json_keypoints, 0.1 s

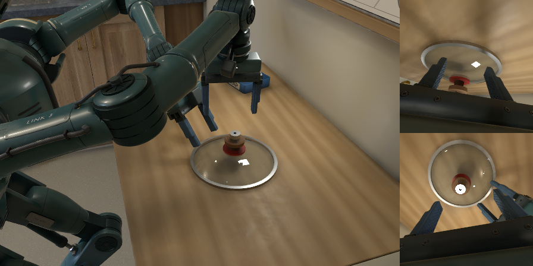R 535 -31 149, 0 1 -100, -100 6 0, 95. L 484 25 46, 42 -35 -84, 64 77 0, 70. Base. Camera 394 -703 551, 9 82 -56, 99 -11 -1
{"right": {"points": [534.4, -31.7, 269.2, 591.8, -34.0, 149.2, 477.2, -27.3, 149.2]}, "left": {"points": [433.3, 66.9, 146.4, 512.9, 59.4, 46.2, 455.1, -9.6, 45.9]}, "base": [0.0, 0.0, 0.000]}

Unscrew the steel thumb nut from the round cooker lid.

{"right": {"points": [544.1, -31.4, 249.3, 584.2, -33.1, 129.5, 505.0, -28.4, 129.2]}, "left": {"points": [433.4, 67.0, 146.3, 513.0, 59.4, 46.1, 455.2, -9.6, 45.9]}, "base": [-0.1, 0.0, 0.000]}
